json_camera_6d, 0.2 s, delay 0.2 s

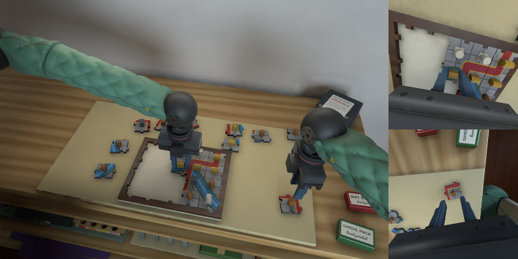R 259 146 763, -2 71 70, -6 70 -71, 34. L -39 99 886, -2 71 70, 98 15 -13, 28. Camera 733, 2 -71 -70
{"right": {"position": [0.259, 0.146, 0.763], "rotation": [0.998, 0.051, -0.030, -0.057, 0.702, -0.710], "gripper": 0.034}, "left": {"position": [-0.039, 0.099, 0.886], "rotation": [0.200, -0.688, 0.697, 0.980, 0.153, -0.130], "gripper": 0.028}}

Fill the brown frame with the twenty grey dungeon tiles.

{"right": {"position": [0.258, 0.155, 0.771], "rotation": [0.998, 0.052, -0.030, -0.058, 0.702, -0.710], "gripper": 0.034}, "left": {"position": [-0.039, 0.068, 0.856], "rotation": [0.200, -0.687, 0.698, 0.980, 0.154, -0.129], "gripper": 0.034}}
